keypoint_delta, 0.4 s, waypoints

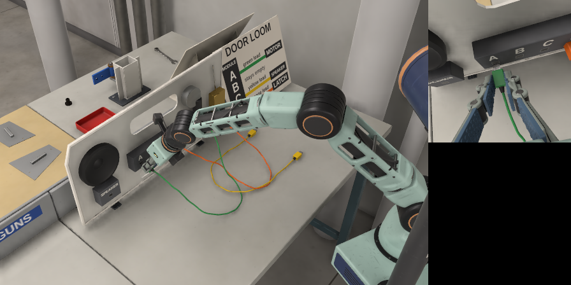R -190 954 998, -43 82 37, 65 0 76, 19. Base. Camera 1113, 0 65 76, 100 0 0

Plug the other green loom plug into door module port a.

R492500506512500515488500487 B500500500
